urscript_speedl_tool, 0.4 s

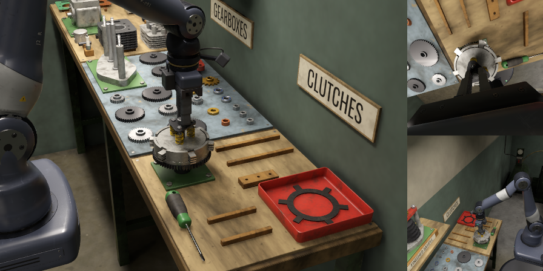R -43 567 1044, -1 100 -1, 35 0 -94, 17. Base. Camera 715, 0 51 86, 100 0 0

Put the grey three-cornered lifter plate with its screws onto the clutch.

speedl(in_tool([-0.001, 0.000, 0.016, 0.00, 0.00, 0.00]), a=5)
rq_move(229)
set_base([0.000, 0.000, 0.000])
